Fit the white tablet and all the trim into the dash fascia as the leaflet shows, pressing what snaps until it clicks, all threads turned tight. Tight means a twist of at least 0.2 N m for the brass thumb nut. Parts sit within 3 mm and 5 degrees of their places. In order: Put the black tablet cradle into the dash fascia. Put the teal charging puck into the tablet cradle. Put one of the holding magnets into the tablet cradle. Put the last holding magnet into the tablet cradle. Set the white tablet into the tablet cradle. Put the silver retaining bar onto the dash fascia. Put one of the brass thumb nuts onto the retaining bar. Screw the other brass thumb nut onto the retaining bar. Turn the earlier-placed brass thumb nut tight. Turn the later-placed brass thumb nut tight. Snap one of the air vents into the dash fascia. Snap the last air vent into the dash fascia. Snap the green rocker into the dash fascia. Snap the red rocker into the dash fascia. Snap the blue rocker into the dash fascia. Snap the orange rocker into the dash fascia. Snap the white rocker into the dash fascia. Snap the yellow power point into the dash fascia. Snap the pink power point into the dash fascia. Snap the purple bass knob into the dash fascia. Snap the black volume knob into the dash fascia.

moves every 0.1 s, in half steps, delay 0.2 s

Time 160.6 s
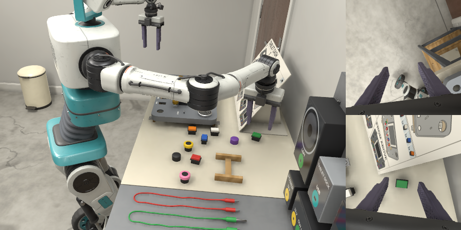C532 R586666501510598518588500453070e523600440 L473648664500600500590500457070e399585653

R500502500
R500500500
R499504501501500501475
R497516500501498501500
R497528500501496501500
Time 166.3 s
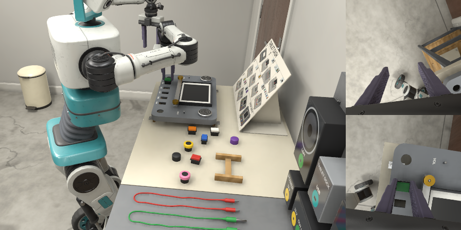C532 R497664599502598521600500490030e513597512 L473648664500600500590500457070e399585653

hold
hold
R500508500
R500518500
R500524500
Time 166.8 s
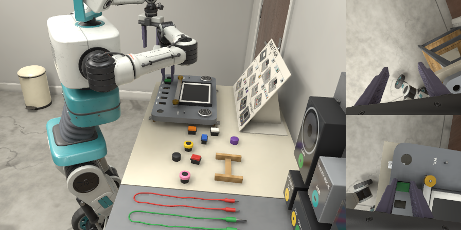C532 R497665599502598520600500490030e513597512 L473648664500600500590500457070e399585653

R501522501
R501530501
R501538501
hold
hold
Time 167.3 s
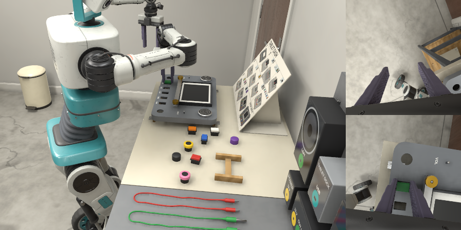C532 R497667599502598521600500490030e512598512 L473648663500600500590500457070e399585653

R500528500
R500518500
R500508500
R500498500
R500496500
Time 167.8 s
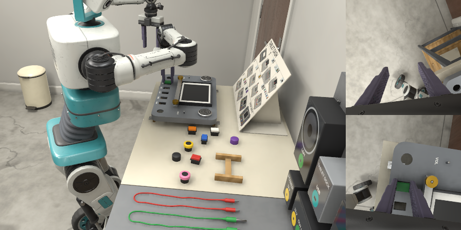C532 R497667599502598521600500490030e513598512 L473648664500600500590500457070e399585653

hold
hold
hold
R500500500500500500500
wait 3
R500500500500500500513
hold
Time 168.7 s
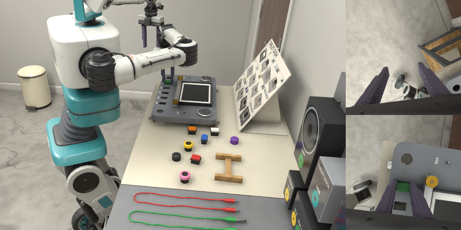C532 R497667599502598521600500490030e513598512 L473648664500600500590500457070e399585653

hold
hold
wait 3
R500482497499500501500
R500462492497498500500
R509448465497490497500
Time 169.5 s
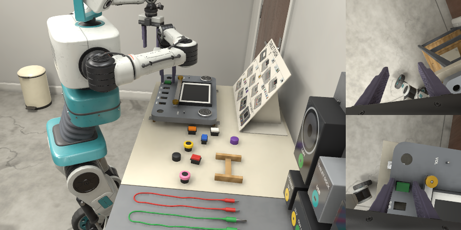C532 R497667599502598521600500490043e513597512 L473648664500600500590500457070e399585653

R514446436497482497500
R523462406494474497500
R525486385493468495500
R524498375493466495500
R524502372492466494500
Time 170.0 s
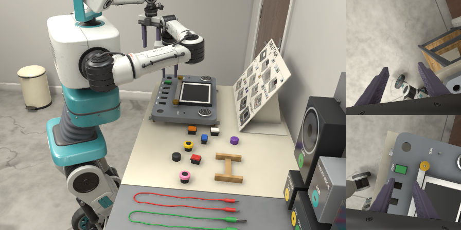C532 R500655583502598518600497506043e521591495 L473648664500600500590500457070e399585653

R527502372490464495500
R527502372492464497500
R525502374492464497500
R525504374492464497500
R525502374490464498500
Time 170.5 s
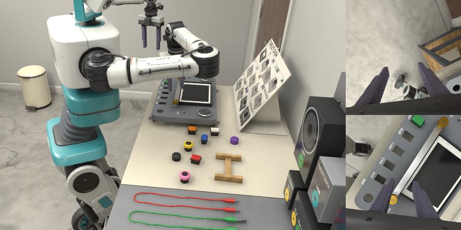C532 R507655548502599514592493539043e527592463 L473648664500600499590500457070e399585653

R526502371490466498500
R526502371492466497500
R524502372492464500500e450504380
R525502374492464500500e440502390
R527502372490464498500
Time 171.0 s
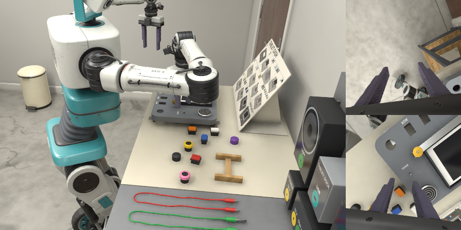C532 R515655510501600508571494570043e518594430 L473648664500600500590500457070e399585653

R527502372492464500500
R525502374492464500500
R524514381492466500500
R522530391493470501500
R516546420494480500500
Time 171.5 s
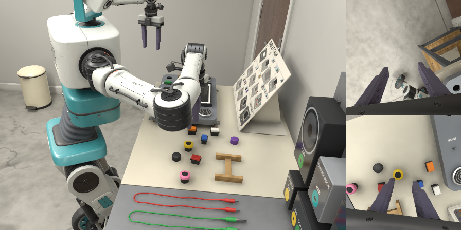C532 R521655479501600502546497589043e496597404 L473648664500600500590500457070e399585653

R508556458496488498500
R504548483
R502530496
R500514500
R500504500500500500500
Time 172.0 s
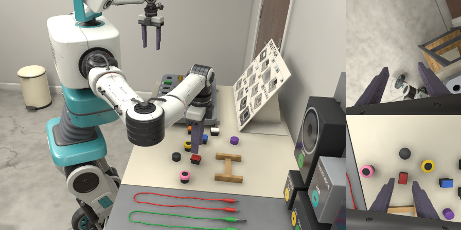C532 R524667464500600500533500594043e487599399 L473648664500600500590500457070e399585653

hold
hold
R500520500501500501492
R499538501
R499538501
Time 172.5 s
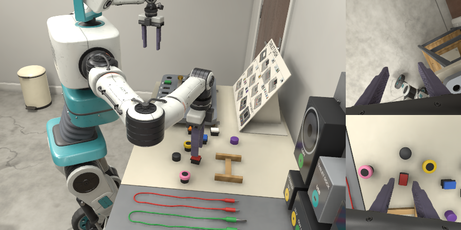C532 R524670464500600500533500594043e487599399 L473648664500600500590500457070e399585653

R500528500
R500516500
hold
hold
hold
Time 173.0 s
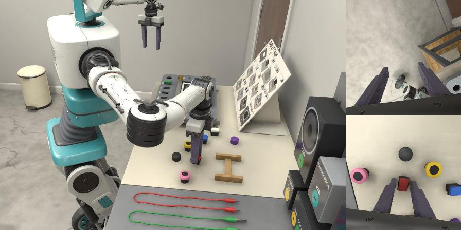C532 R524676464500600500533500594035e488600399 L473648664500600500590500457070e399585653

hold
hold
R500500500500498500465
hold
hold
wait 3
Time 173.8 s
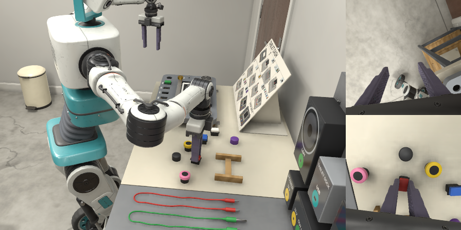C532 R524676464500600500533500595020e488600399 L473648664500600500590500457070e399585653

R500490500
R500472500
R500448506
R498428515
R491426538
R483442570499496501500
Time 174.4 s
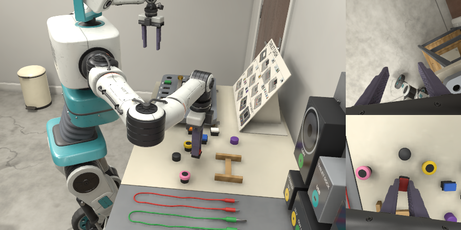C532 R524666466500600500533500595020e488599399 L473648664500600500590500457070e399585653

R477462597499494501500e582482563 Le500500500
R474478613501494501500
R472486618503492500500
R471492619501492501500
R471492619501494501500
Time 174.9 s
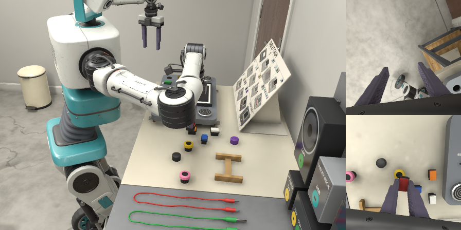C532 R517655492500600499528501596020e510595418 L473648664500600500590500457070e399585653

R471490619503494500500e557482619
R471488619503492500500e544478622
R472488618503492500500
R472490618503494500500
R472490620501494499500
